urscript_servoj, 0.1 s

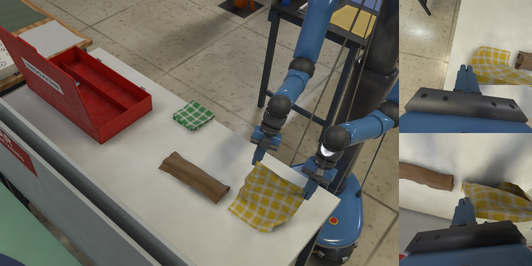R joints -17 18 91 -6 -87 -13, 603 -77 176, 38 0 -92, -46 87 -19, 2. L joints -11 16 94 -5 -88 -166, 604 133 180, 39 1 -92, 6 -100 2, 3. Torso joints 828. Base. Camera 1457 400 1305, -52 -46 -72, -68 74 3
servoj([-0.3054, 0.3110, 1.5803, -0.1127, -1.5143, -0.2301]) # right
rq_move(249) # right
servoj([-0.1901, 0.2758, 1.6423, -0.0786, -1.5290, -2.8962]) # left
rq_move(246) # left
set_torso([0.828])
set_base([0.000, 0.000, 0.0000])

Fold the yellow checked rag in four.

servoj([-0.3135, 0.2567, 1.6079, -0.1078, -1.5041, -0.2189]) # right
rq_move(248) # right
servoj([-0.1979, 0.2207, 1.6660, -0.0841, -1.5195, -2.8797]) # left
rq_move(240) # left
set_base([0.000, 0.000, 0.0001])
